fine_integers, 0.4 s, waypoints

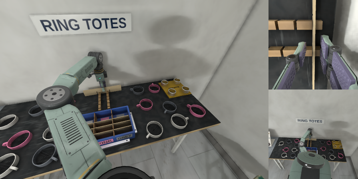R 885 78 54, 3 0 -100, 100 3 3, 26. Base. Head -13 40. Camera 239 -19 549, 75 -17 -64, -22 -97 0
88548,7798,5367,21709,22409,366,2597,0,0,0,-2262,6994

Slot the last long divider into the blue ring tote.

88546,7800,5465,21710,22404,366,1,8,2,0,-2262,6994
